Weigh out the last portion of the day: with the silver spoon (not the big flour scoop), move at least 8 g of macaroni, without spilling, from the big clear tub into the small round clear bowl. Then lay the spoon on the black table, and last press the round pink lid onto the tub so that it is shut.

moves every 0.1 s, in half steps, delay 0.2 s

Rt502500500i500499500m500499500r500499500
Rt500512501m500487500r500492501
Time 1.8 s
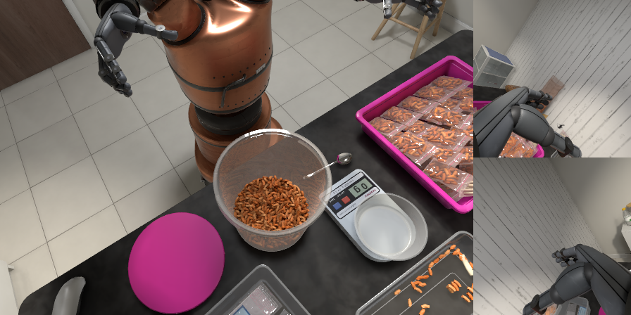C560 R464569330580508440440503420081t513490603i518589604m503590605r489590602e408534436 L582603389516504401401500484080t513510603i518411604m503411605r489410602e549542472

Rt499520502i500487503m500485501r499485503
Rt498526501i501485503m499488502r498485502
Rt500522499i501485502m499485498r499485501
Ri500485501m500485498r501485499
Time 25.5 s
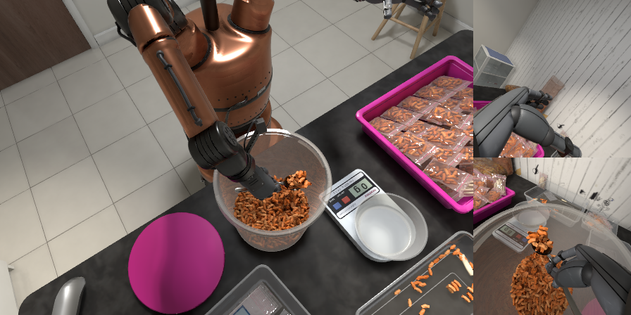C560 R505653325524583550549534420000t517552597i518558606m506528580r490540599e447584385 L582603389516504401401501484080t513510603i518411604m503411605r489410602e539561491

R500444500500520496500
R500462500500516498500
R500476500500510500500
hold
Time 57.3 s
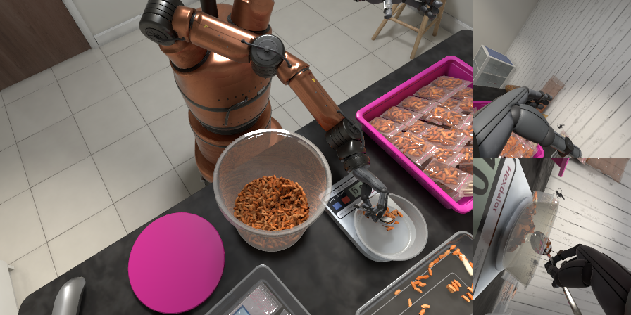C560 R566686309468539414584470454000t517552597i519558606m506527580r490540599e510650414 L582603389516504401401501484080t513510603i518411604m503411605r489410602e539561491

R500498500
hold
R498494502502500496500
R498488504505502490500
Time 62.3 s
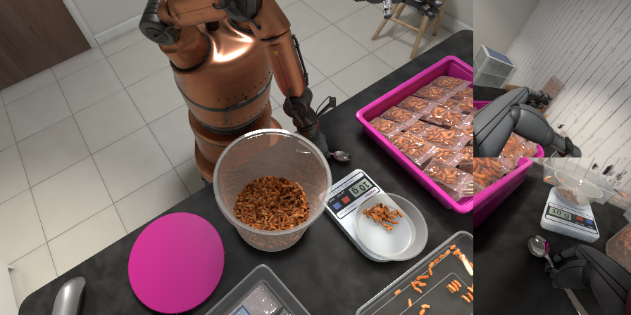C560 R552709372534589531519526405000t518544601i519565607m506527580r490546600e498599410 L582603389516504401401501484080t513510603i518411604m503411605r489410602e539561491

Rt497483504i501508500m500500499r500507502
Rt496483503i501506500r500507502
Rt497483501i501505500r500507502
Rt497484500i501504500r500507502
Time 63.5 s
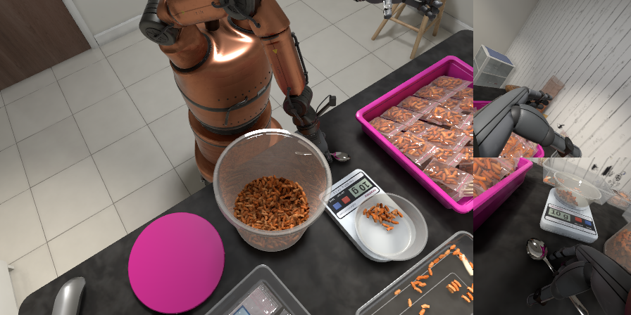C560 R552705372534589531518526405041t513501606i520583606m506527579r490559605e496595411 L582603388516504401401501484080t513510603i518411604m503411605r489410602e539561491

R500462500t500496499i499501500r501507500
R500488500t499495499r501505500
Rt499496499i499501500r500505499
Ri499500500r500505499
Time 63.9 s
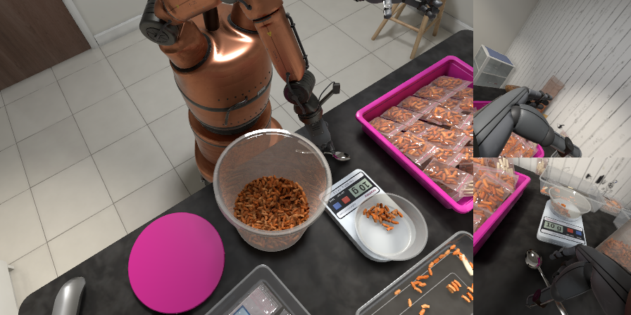C560 R552695372534589531518526405044t513498606i519584606m506527579r490568605e492589412 L582603389516504401401501484080t513510603i518411604m503411605r489410602e539561491

Rt500499499i499500500r500505499
Rt500499500r500506499
R498492500t500495499i500504499m497528522r499516498
R498476500498500500500t500494499i500505499m497561526
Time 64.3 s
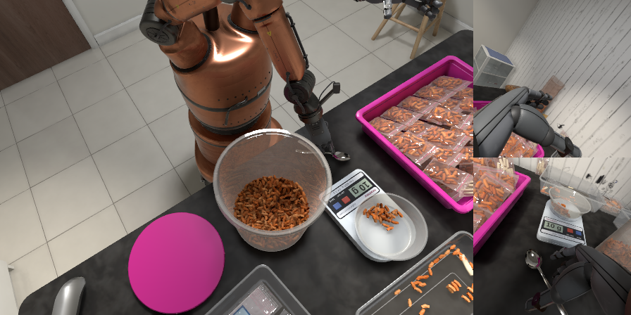C560 R552695372534589531518526405047t513496605i518584606m506527579r490574604e492589412 L582603389516504401401501484080t513510603i518411604m503411605r489410602e539561491

R496452496492502503500r500511498
R491426489483504508500r500504499
R486408484474506513500m501512499
R482402480470506519500
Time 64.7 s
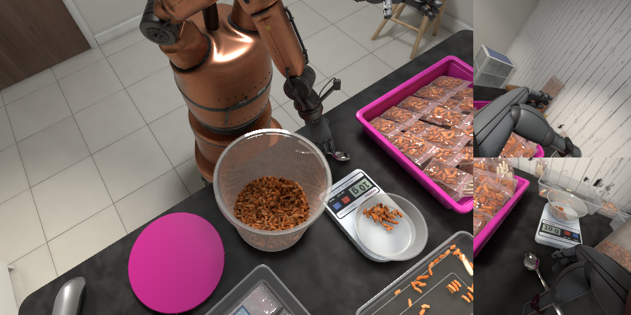C560 R551688371532591527516522404081t513490603i518589604m503583606r490589602e491584419 L582603388516504401401501484080t513510603i518411604m503411605r489410602e539561491

R480398478468508521500
R480398478466508519500e496480580
R478402476468508519500e495486568
R475408471470506517500e496492554
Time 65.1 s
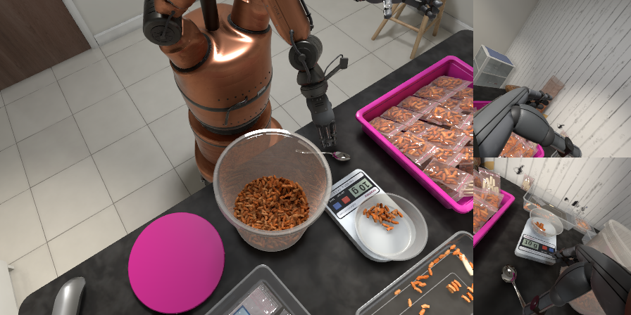C560 R546667366521598505510503400081t513490603i518589604m504589606r489590602e490577438 L582603389516504401401501484080t513510603i518411604m503411605r489410602e539561491

R472418465470506515500e496496542
R464426456472504513500e495496528
R457436449477504512500
R452444441481502508500
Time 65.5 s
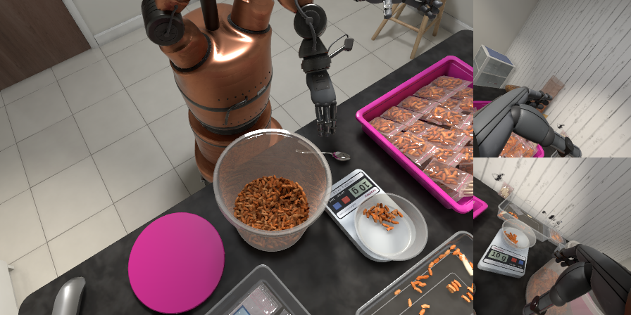C560 R540648359509598482506481402081t513489603i518589604m504589606r489590602e489575447 L582603389516504401401501484080t513510603i518411604m503411605r489410602e539561491

R447454434483500504500
R437464425484500502500
R432472420486498501500
R430476420488496499500
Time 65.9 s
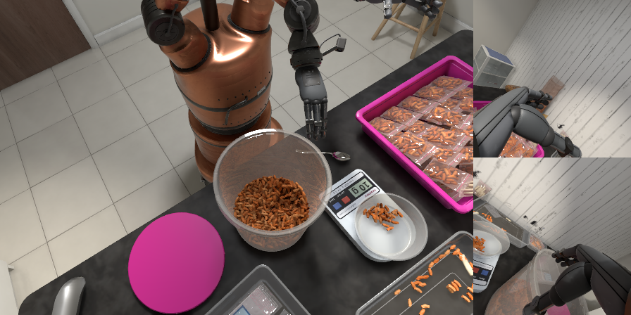C560 R527636343503594467506467406081t513489603i518589604m504589606r489590602e487574445 L582603389516504401401501484080t513510603i518411604m503411605r489410602e539561491

R426482424488496499500
R419486427488494499500
R417492433488490497500
R410498438486488497500
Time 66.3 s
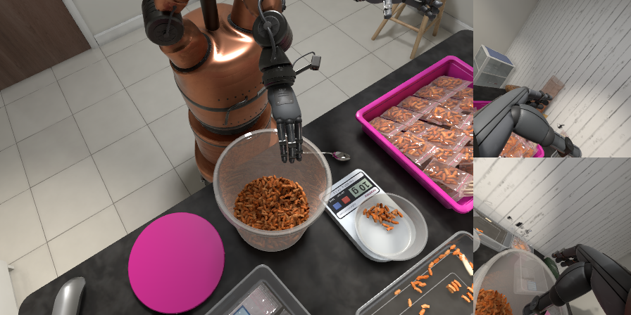C560 R513632328504592460509460409081t513489603i518589604m504589606r489590602e485573437 L582603389516504401401501484080t513510603i518411604m503411605r489410602e539561491

R405502446486484497500
R403506452486482497500e496510445
R398512455485482494500
R398516457485480494500
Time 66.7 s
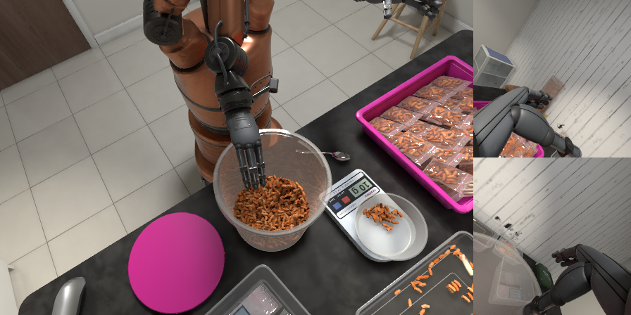C560 R493632315511587452517451415081t513489603i518589604m504589606r489590602e483574426 L582603389516504401401501484080t513510603i518411604m503411605r489410602e539561491

R396518461485478494500
R397522467485478494500e445514408
R400528475485480494500e447522410
R409534486487482493500e445530414
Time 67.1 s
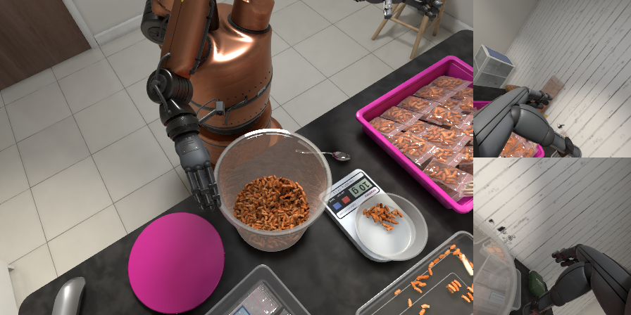C560 R470635306522580445527441424081t513489603i518589604m504589606r489590602e475576408 L582603389516504401401501484080t513510603i518411604m503411605r489410602e539561491

R414542499485484492500
R419552510485484492500
R423562520485486490500
R428570533485490490500e449562428
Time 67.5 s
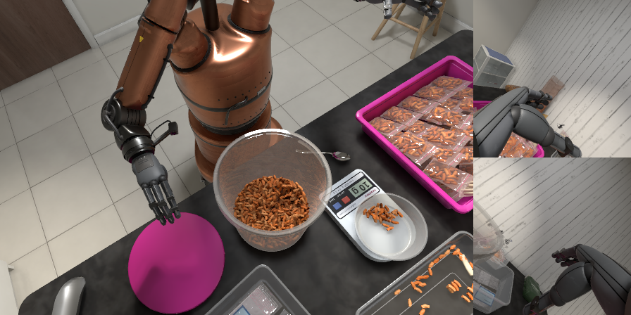C560 R451643304533572439533431436081t513489603i518589604m504589606r489590602e462583390 L582603389516504401401501484080t513510603i518411604m503411605r489410602e539561491

R433576543485492490500e451572432
R440582550485492490500e434572437
R440584552485492488500e409570444
R440584554485492488500e392568456
